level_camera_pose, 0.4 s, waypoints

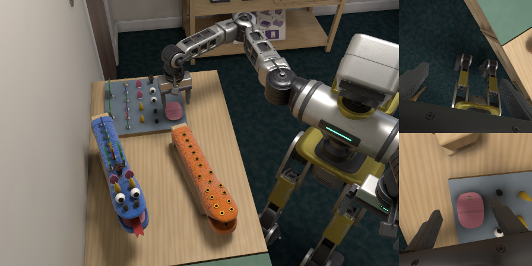R -79 984 992, 0 100 -1, -96 0 -29, 76. L 364 738 379, 0 100 0, -78 0 63, 110. Base. Camera 1107, 0 76 65, 100 -1 0
R480746498500600499404500471076 L591684345500600500422500563110 B500500500

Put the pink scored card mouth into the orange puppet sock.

R477751505500600500402500482076
